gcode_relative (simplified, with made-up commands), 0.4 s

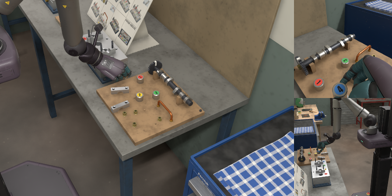R 507 -123 90, 51 26 -82, 46 -89 0, 13, tips 15 28 124, 15 67 125, 7 45 63, -10 42 56, -22 42 51. Base. Camera -12 -1066 971, 41 60 -69, 84 -53 3

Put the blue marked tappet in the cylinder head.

G91 G1 X9.0 Y87.4 Z1.9 A0.0 B-0.3 C22.8 S0.0
